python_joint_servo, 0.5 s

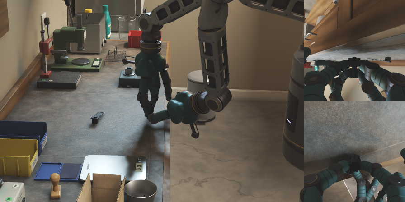R joints -48 85 -72 94 69 58 73, 714 -105 81, 0 0 -100, -35 -94 0, 26, tips 0 -27 231, 37 130 230, 0 27 234, -37 124 232. L joints -1 67 -6 122 146 58 69, 680 -71 44, 62 -60 -51, 70 71 1, 19, tips 0 25 231, 37 -124 232, 0 -22 234, -37 -124 232. Torso joints 231. Camera 656 1803 910, 2 -92 -39, -100 -3 2
right.servo_j([-0.830, 1.480, -1.251, 1.642, 1.207, 1.010, 1.269])
right.gripper.move(0.026)
right.move_thumb(0.000, -0.027, 0.231)
right.move_index(0.037, 0.130, 0.230)
right.move_middle(0.000, 0.027, 0.234)
right.move_ring(-0.037, 0.124, 0.232)
left.servo_j([-0.013, 1.168, -0.110, 2.131, 2.545, 1.010, 1.205])
left.gripper.move(0.019)
left.move_thumb(0.000, 0.025, 0.231)
left.move_index(0.037, -0.124, 0.232)
left.move_middle(0.000, -0.022, 0.234)
left.move_ring(-0.037, -0.124, 0.232)
torso.move(0.231)

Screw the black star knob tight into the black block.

right.servo_j([-0.831, 1.480, -1.249, 1.645, 1.211, 1.006, 1.288])
right.gripper.move(0.011)
right.move_thumb(0.000, -0.021, 0.229)
right.move_index(0.037, 0.125, 0.232)
right.move_middle(0.000, 0.015, 0.230)
right.move_ring(-0.037, 0.125, 0.232)
left.servo_j([-0.015, 1.169, -0.109, 2.130, 2.547, 1.011, 1.204])
left.gripper.move(0.004)
left.move_thumb(0.000, 0.009, 0.225)
left.move_middle(0.000, 0.004, 0.223)
